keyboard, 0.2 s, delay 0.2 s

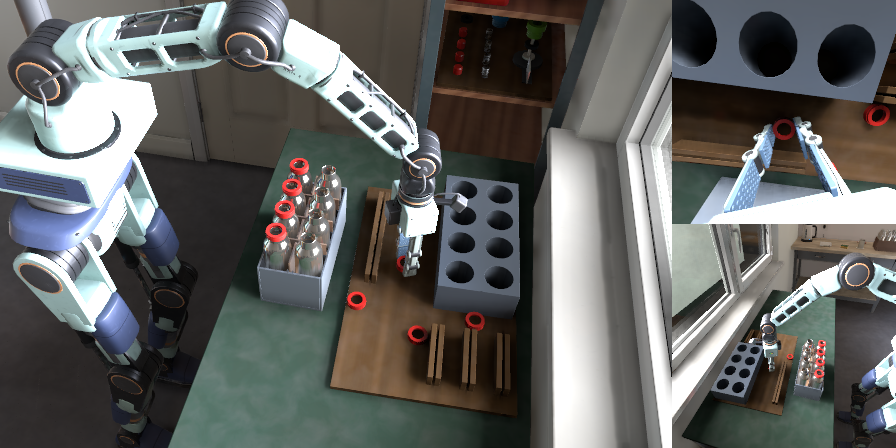R 156 1055 848, 0 100 0, 22 0 -97, 35. Base. Camera 1101, 1 75 66, 100 -1 0

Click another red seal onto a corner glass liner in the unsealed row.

> a28 r33 s8 x9
